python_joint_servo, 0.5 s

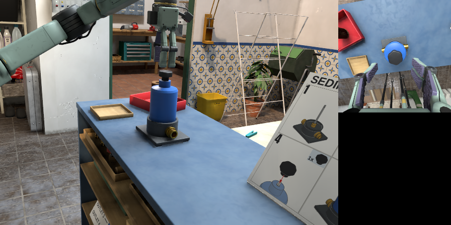R joints -8 116 71 70 -110 -115 133, 679 -284 243, 0 0 -100, -41 -91 0, 83. Torso joints 580. Base. Camera 77 -919 371, 68 66 -32, 71 -70 7
arm.servo_j([-0.133, 2.023, 1.239, 1.225, -1.924, -2.011, 2.314])
arm.gripper.move(0.083)
torso.move(0.580)
base.move(0.000, 0.000, 0.000)

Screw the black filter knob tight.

arm.servo_j([-0.357, 2.104, 1.096, 1.509, -2.136, -2.011, 2.149])
arm.gripper.move(0.119)
